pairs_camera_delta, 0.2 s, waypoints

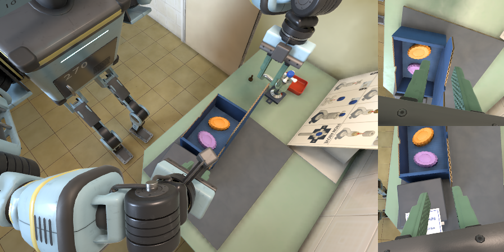R 19 103 451, 31 -7 95, 85 47 -25, 32. L 225 -140 560, -14 57 81, 78 57 -27, 32. Base. Camera 672, 3 -43 -90

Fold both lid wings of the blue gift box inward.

R: position x=+11 y=+12 z=+7 rotation rx=+2.9 ry=+2.1 rz=+6.3 | L: position x=+19 y=+9 z=-6 rotation rx=+0.2 ry=-1.0 rz=+0.5
